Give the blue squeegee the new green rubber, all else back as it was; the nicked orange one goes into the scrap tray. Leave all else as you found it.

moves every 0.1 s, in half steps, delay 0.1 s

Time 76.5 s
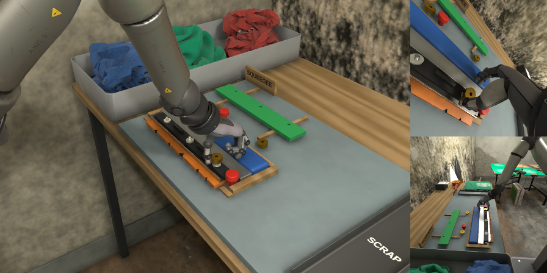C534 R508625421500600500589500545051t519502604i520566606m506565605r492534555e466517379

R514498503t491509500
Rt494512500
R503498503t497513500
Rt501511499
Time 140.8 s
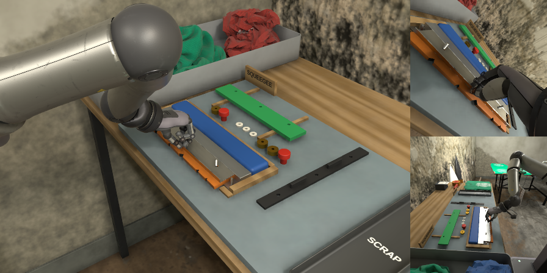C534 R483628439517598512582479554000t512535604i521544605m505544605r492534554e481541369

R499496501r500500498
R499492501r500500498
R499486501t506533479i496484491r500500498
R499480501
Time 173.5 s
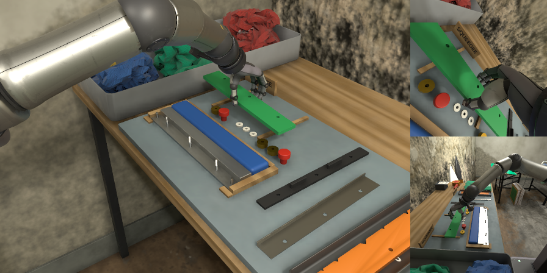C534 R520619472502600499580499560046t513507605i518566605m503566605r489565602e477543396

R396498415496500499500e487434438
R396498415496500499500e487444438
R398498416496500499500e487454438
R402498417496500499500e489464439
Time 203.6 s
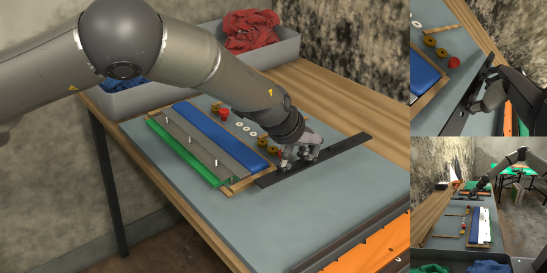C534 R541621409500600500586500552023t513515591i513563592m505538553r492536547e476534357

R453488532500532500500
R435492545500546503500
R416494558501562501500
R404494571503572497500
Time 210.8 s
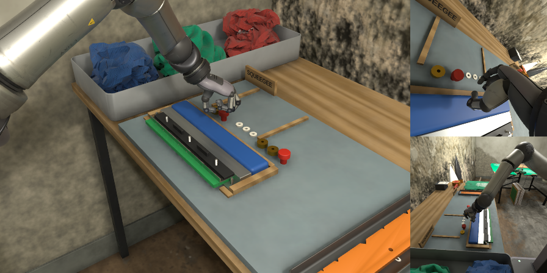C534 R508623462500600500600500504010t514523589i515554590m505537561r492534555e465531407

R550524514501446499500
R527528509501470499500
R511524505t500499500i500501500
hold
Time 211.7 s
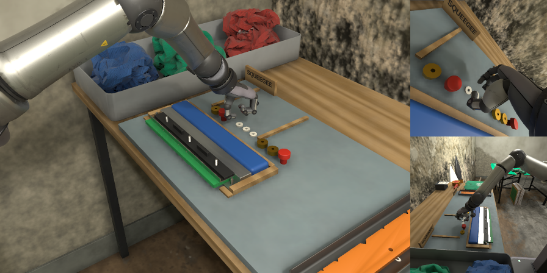C534 R519629465500600500592500540012t514522590i514557592m505537562r492534556e472538402

hold
R497504500500510500500
R496510499500520500500
R496524499500526500500
R496532499500528500500
R496532499
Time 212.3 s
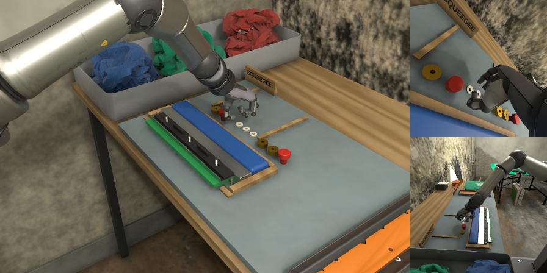C534 R518630465500600500595500532012t514522590i514557592m505537562r492534556e471539404

R496524499t500504500i500496500
Ri501495500
Rt501504500i501495500
Ri501495500
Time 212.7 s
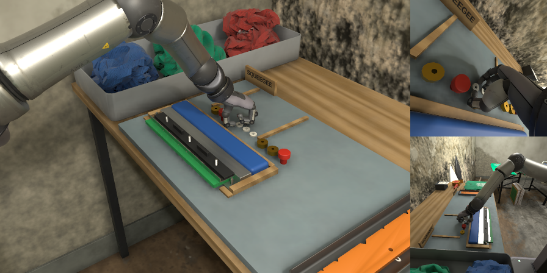C534 R518635465500600500597500524008t514524590i515554592m505537562r492534556e471542407

Rt500502500i500495500
Rt500498500i500499499
Rt500501499i500497498m500500499r500500498
Rt500502498m500500497
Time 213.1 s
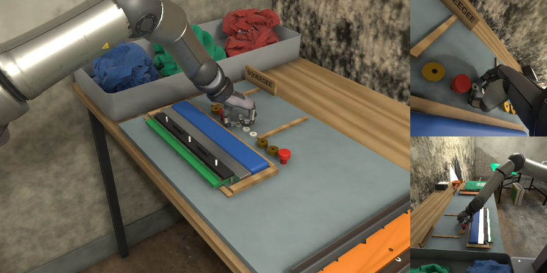C534 R518635465500600500597500524006t514525591i515551592m505537562r492534556e471542407

Rt501504499i501496499r500500497
Rm500500497
Rm500500497r500500498
R499496501t500504499r500500498
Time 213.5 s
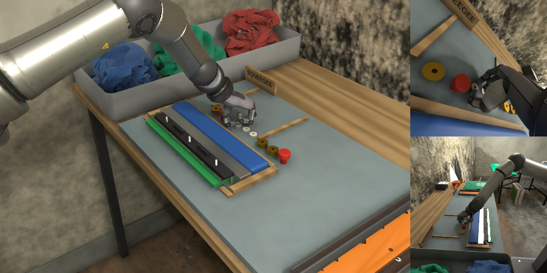C534 R518635465500600500597500524005t515525590i516550592m505537559r492534553e471542407

R499492501m500500498
R499486501
R499478501t500505498i500495498m500500499r500501499
R497472500t501506498i501494498m500500499r500501498
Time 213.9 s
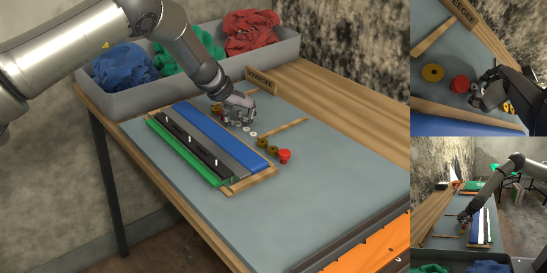C534 R518634465500600500597500524005t514526590i516550592m505537557r492534551e471541407

R499470499t501507497i501494497m500501498
R499472499
R499474499t501508496i501493496m500500498r500501498e503488489
Re503494491
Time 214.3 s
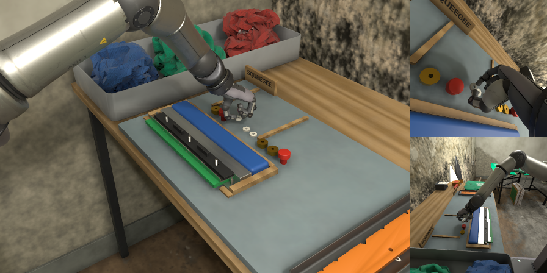C534 R518629465500600500597500524005t514526591i516550592m505538555r492535549e470538406

hold
hold
Rt501507497m500501499r500500499
hold
hold
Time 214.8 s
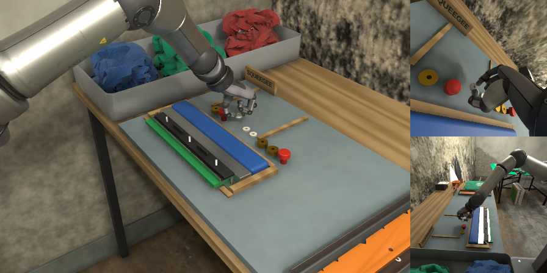C534 R518628465500600500597500524005t514526591i515550592m505537554r492536547e470538405

R499508501
R499518501500502500500
R499528501
R499532501
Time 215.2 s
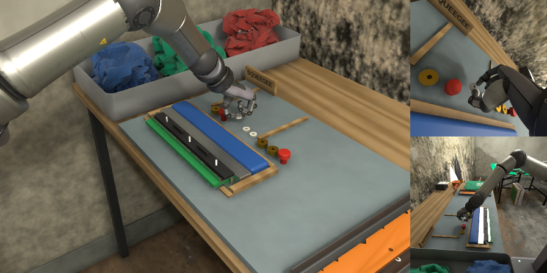C534 R518629465500600500597500524006t514526591i515550592m505538553r492536547e470538405

R497528500
R497518500t501506497i501494497
Rt500502499i500498499
R499500501501500499500t500499500i500501500
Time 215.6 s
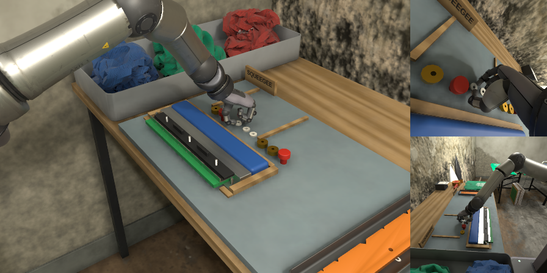C534 R518634465499600500597501523006t514526591i515550592m505538553r492536547e471541407

Rt500498500i500502500
Rt500496500i500504500
Rt500496500i499507500m500499503r500499503
Rm500500505r500498505
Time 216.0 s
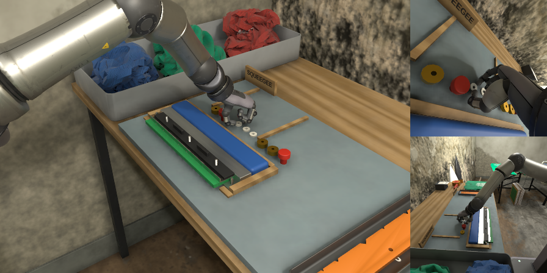C534 R518634465500600500597500523008t514524590i515552592m505538553r492536547e471542407

Rt500499500m500500505r500498505
Rm500500505r500499505
Rm500499504r500500504
R499498499m500499504
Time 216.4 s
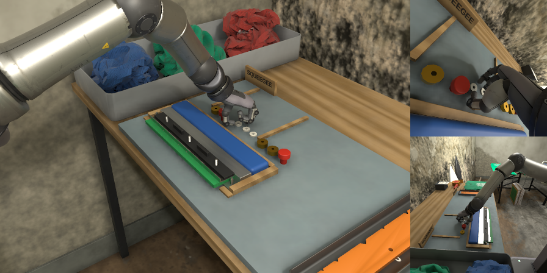C534 R518634465500600500597500523013t514522590i514557592m505538558r492534552e471542407

R499492499r500500502
R499484499
R497476500
R497468500
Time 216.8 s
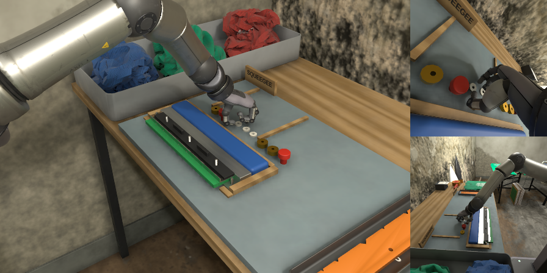C534 R518634465500600500597500523013t514522590i514557592m505537562r492534555e471541407

R496466502
R493468504
R492478506
R494494506
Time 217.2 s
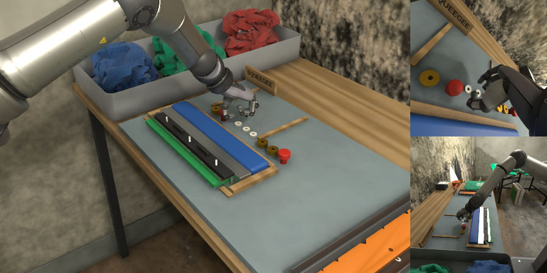C534 R518629465500600500597500523013t514522590i514557592m505537562r492534555e470538406

R497502503
R499504501
hold
R497500500
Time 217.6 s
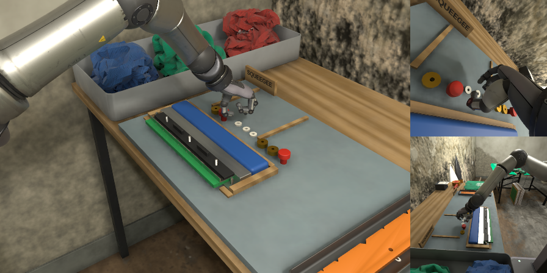C534 R518628466500600500597500523013t514522590i514557592m505537562r492534555e470538406

hold
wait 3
R497508500
R499518501499500499500e506516503
R499530501
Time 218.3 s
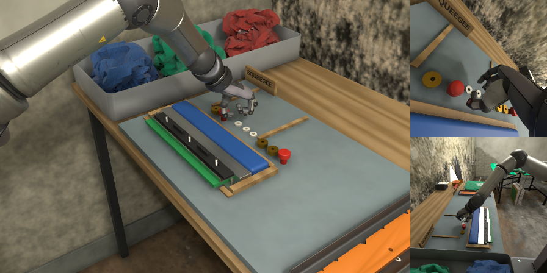C534 R517629466500600500597500523013t514522590i514557592m505537562r492534555e470538406

R499534501
R499528501
R497518500t500504500i500495499
Rt500505500i500494499
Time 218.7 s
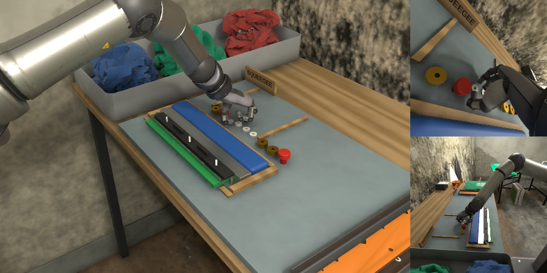C534 R518634466500600500597500523013t514522590i514557592m505537562r492534555e470542408

hold
Ri500495500
Ri500495500
Rt500498499i500499499
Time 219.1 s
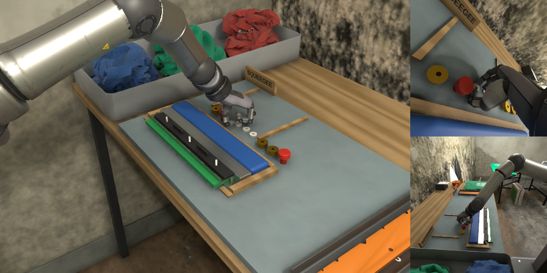C534 R517635466500600500597500523006t514526591i515552592m505537562r492534555e470542408

Rt501501499i501497498m500500499r500500498
Rm500500497
Rt501503499i501496499r500500497
Rt500504499m500500497
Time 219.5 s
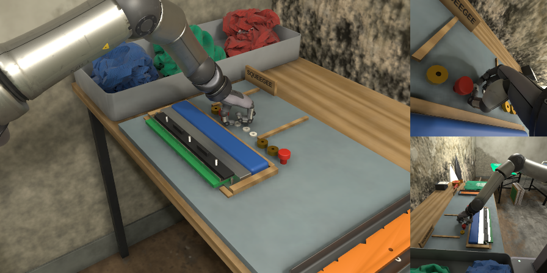C534 R517635466500600500597500523006t515525590i515550591m505537560r492534554e470542408

R499498501m500500497r500500498
R499496501i500495498r500500498
R499492501t500506498i500494498m500500497r500500498
R500484500
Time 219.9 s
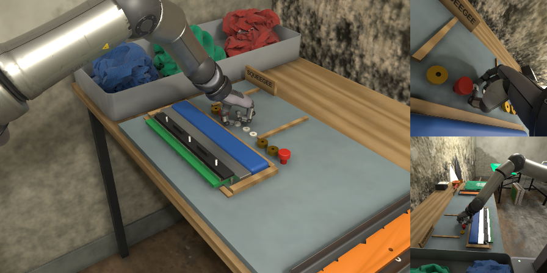C534 R517635466500600500597500523006t515525590i515550592m505537557r492534551e470542408

R499478499t500508497i501493497m500500498r500500498
R499472499
R497470500m500500498r500501498
R499470501
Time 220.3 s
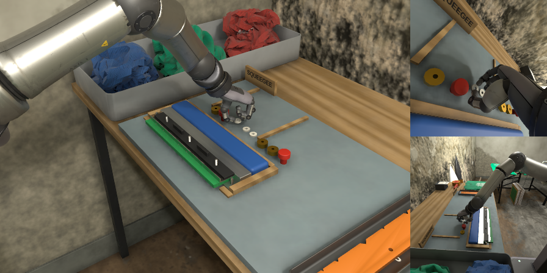C534 R518631466500600500597500523005t514525591i515550592m505537555r492534549e470540407

R497474500
R497482500m500501499r500501499
R497490500
hold
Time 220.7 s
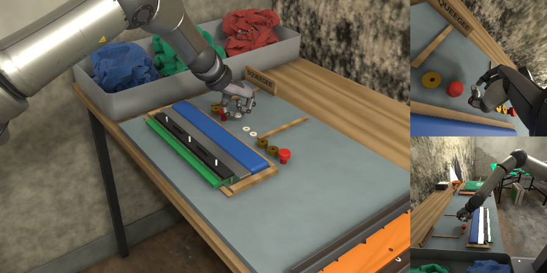C534 R517628466500600500597500523006t514525591i515550592m505537553r492535548e470538406

hold
R494482500
R487468499500504500500
R463462498500514500500
R436468497500526500500
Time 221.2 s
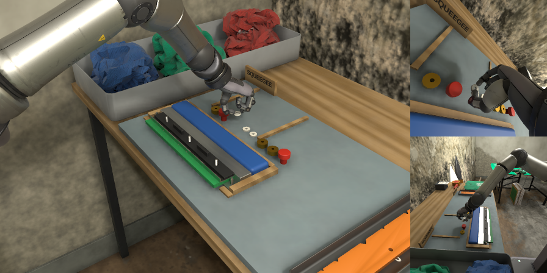C534 R517626466500600500597500523006t514525591i515550592m505538553r492535548e469536406

R407480496500538500500e461462524
R388490495500546500500
R378496494500550500500
R377498493500550500500
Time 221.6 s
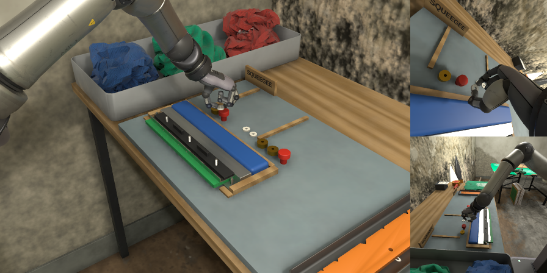C534 R505622466500600500600500505006t514525591i515550592m505538553r492535548e464530408

R380498493499550501500
R385500493499546501500e456490535
R401502494499540501500e464498529
R419506495500532500500e472504526
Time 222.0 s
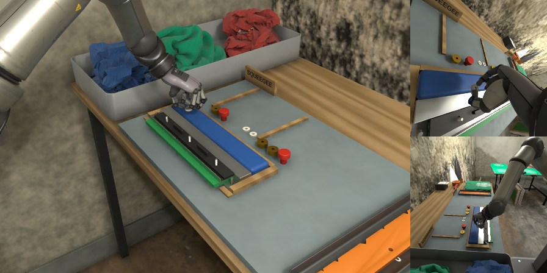C534 R485622465500600500597500477006t514525591i515550592m505538553r492535548e455526415

R445512497500522500500
R467516499500514500500
R484514499
hold
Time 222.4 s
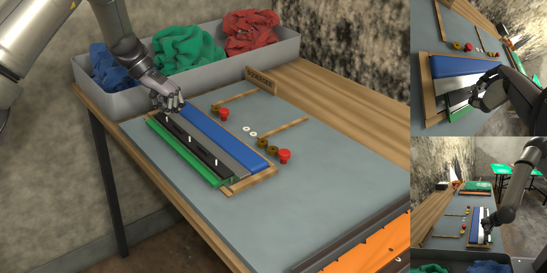C534 R475623464500600500593500463006t514525591i515550592m505538553r492535548e451527419

hold
hold
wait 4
R497500497
R497502497
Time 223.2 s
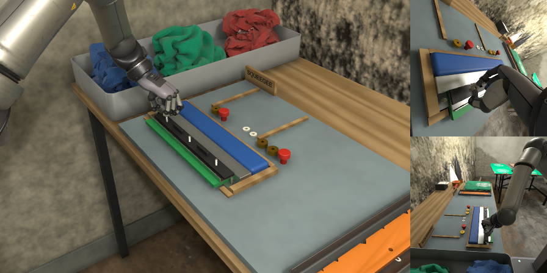C534 R474625464500600500592500462006t514525591i515550592m505538553r492535548e451528419

R499506499
R499508499
R500510500
R500510500
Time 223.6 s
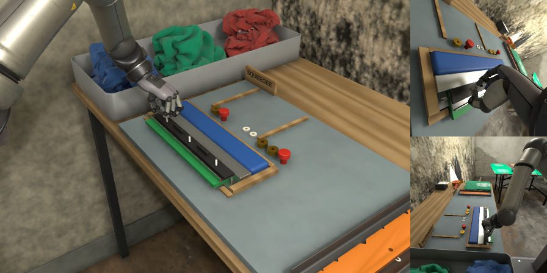C534 R474626464500600500592500462006t514525591i515550592m505538553r492535548e451528420

R500510500
R499510499
R499510499t501506497i501494497r500501499
Rt500502499i500498499r500501500
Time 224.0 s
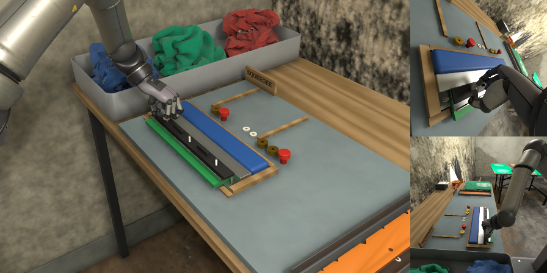C534 R474627463500600500592500462006t514525591i515550592m505538553r492535548e451529420

Rt500499500i500501500r500499500
Rt500498500i500502500r500499501
R499500501t500496500i500504500
Rt500496500i499507500m500499503r500499503
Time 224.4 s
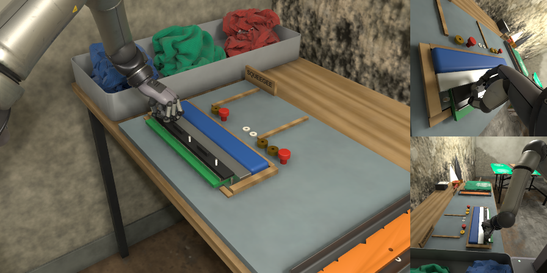C534 R474628463500600500592500462007t514525591i515551592m505538553r492535548e451529421

Rt500498500m500500505r500499505
Ri499503500m500500505
R499498499m500500505r500500505
Rm500500504r500500503
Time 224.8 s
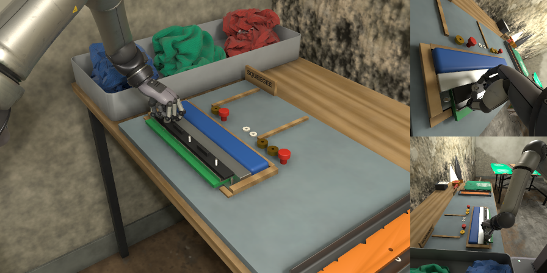C534 R474628464500600500592500462013t514521591i514557592m505537557r492534552e451530421

R499494499m500499504
R499488499r500500501
R499480499
R500476500
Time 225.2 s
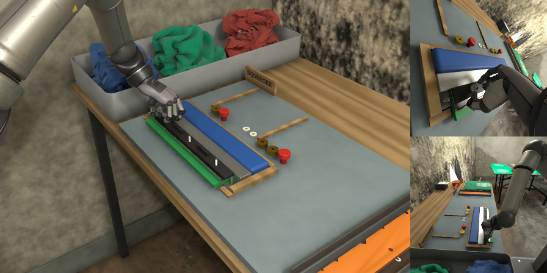C534 R474628463500600500592500462013t514521591i514557592m505536562r492534555e451529421

R500476500
R499480501
R497486500
hold
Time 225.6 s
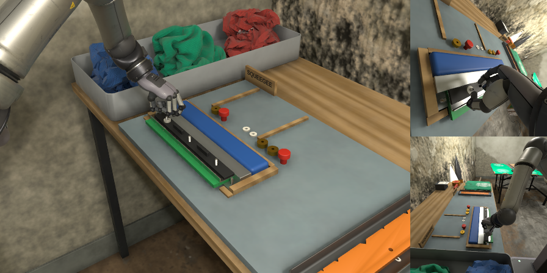C534 R474624463500600500592500462013t514521591i514557592m505536562r492534555e450527419

hold
hold
hold
R517498500499486499500
R537498496499472499500e521496481
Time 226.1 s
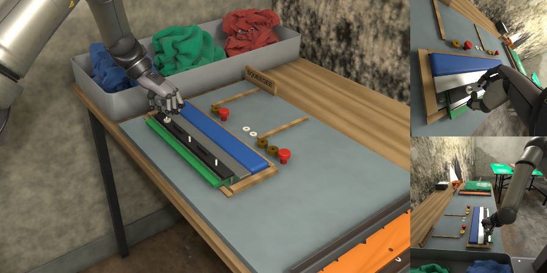C534 R474623463500600500592500462013t514521591i514557592m505536562r492534555e450526419

R565498496500452500500
R586498494500438500500
R607498492500422500500
R620498490500412500500e559498429
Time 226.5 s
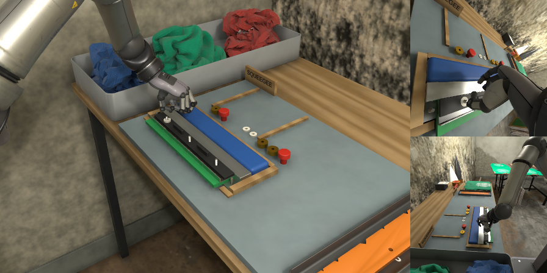C534 R482623463500600500598500483013t514521591i514557592m505536562r492534555e454525415

R626498490500406500500e569508419
R626498487500404500500
R617498487500412500500
R603498488500422500500
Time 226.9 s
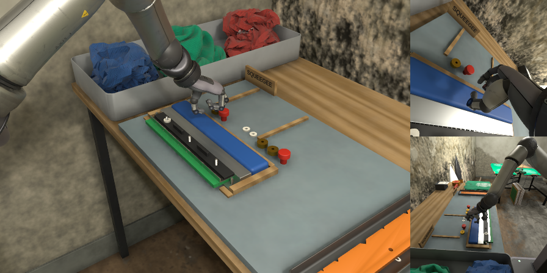C534 R502623462499600500594501533013t514521591i514557592m505536562r492534555e464526403

R588502492501432499500
R573514496501444499500
R556524496503458497500
R535528495500474497500
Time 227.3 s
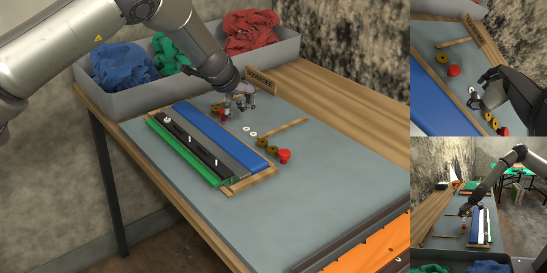C534 R518624461499600499574501567013t514521591i514557592m505536562r492534555e474533393

R516524498
hold
hold
hold
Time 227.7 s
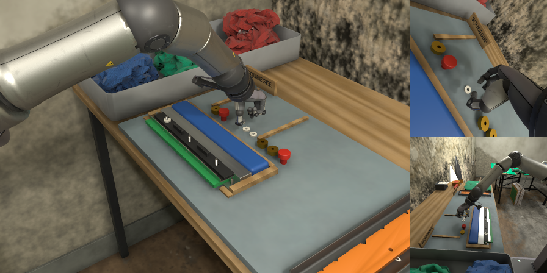C534 R522628460500600499566501575013t514521591i514557592m505536562r492534555e478540389

hold
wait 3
R497508500
R497518500
R497530500
